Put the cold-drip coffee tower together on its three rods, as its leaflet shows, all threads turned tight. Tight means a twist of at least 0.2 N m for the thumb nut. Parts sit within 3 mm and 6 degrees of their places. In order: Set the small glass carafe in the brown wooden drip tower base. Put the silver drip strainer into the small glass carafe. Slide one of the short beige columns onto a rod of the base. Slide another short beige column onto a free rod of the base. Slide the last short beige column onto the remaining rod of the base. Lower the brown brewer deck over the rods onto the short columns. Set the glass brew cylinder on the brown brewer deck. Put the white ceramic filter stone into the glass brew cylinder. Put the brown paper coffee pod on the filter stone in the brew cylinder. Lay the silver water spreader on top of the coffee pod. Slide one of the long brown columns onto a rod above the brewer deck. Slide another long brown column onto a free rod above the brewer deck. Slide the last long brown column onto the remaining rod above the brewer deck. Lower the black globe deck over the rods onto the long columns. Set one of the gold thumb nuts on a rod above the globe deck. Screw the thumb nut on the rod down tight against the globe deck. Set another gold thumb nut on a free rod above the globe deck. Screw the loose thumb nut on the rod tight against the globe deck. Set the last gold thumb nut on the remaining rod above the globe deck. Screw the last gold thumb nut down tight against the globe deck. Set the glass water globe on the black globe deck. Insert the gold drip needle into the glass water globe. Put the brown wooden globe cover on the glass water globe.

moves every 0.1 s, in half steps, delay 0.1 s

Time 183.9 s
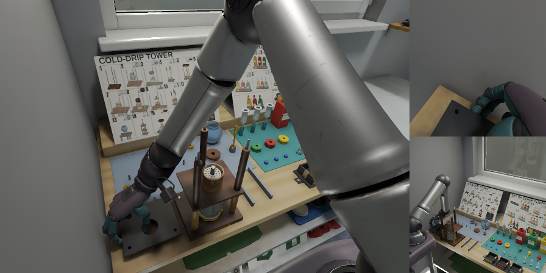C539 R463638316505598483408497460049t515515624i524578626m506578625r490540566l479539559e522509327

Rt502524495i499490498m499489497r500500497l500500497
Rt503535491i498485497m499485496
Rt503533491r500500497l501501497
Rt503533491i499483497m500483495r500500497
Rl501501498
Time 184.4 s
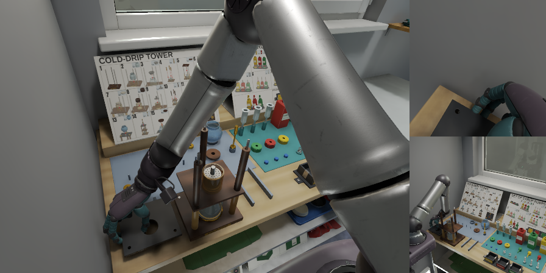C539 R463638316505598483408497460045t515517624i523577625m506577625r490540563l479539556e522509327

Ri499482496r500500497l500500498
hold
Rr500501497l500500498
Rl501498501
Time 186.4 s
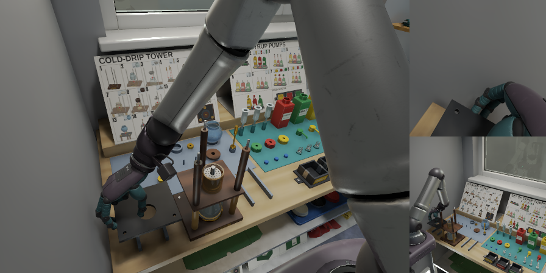C539 R463617316504598483408497460045t515517624i524576625m507576625r490541558l480538554e525495317

R503364499e535428419
R503364499e537436420
R503366499e537444423
R504366500e538452427
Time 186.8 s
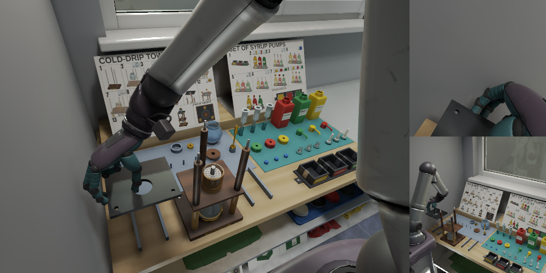C539 R463593316504598483408497460045t515517624i524576625m507576625r490541558l480538554e532482302

R510366503e539460432
R527370509e544466437
R547380518e546470442
R575402529
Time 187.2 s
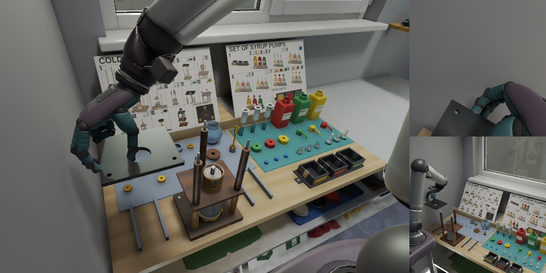C539 R466570317504598483408497460045t515517624i524576625m507576625r490541558l480538554e539474289

R597426538
R614454544
R621474548
R620498547
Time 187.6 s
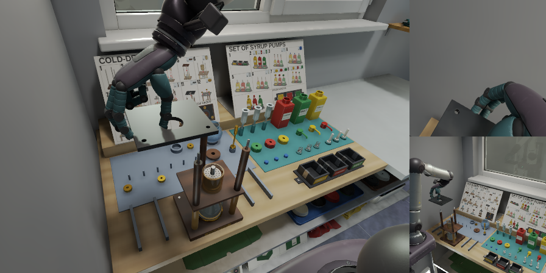C539 R482557324504599483408497460045t515517624i524576625m507576625r490541558l480538554e547470281

R611518542
R584538532
R557550521
R529550509
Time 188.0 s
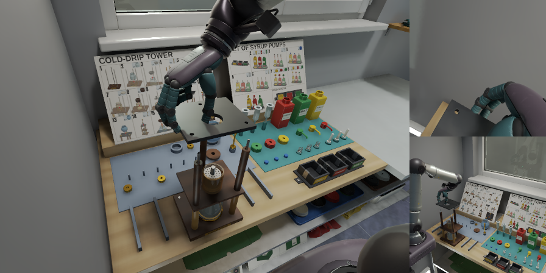C539 R500561331504598483408497460045t515516624i524576625m507576625r490541558l480538554e550470282

R514540503
R504522500
hold
hold
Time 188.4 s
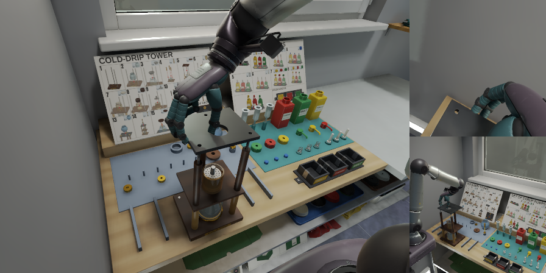C539 R503568332504598483408497460045t515516624i524576625m507576625r490541558l479538554e550471286

hold
R501504498504500500500
R502510496506500501500
R502512496
R502512496
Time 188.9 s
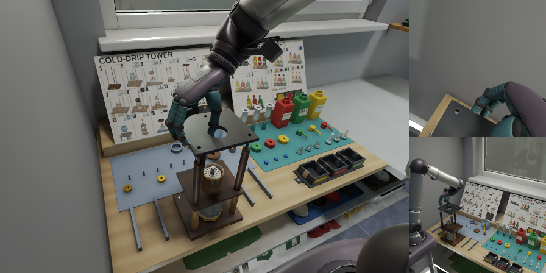C539 R502569332504599485408498460045t515516624i524576625m507576625r490541558l479538554e550471286

R503512499
R503510499
hold
hold
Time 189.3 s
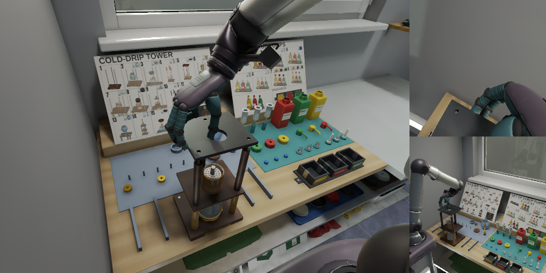C539 R502571332504599485408498460045t515516624i524576625m507576625r490541558l480538554e550471286

hold
hold
R501508498
R501516498
R501522498
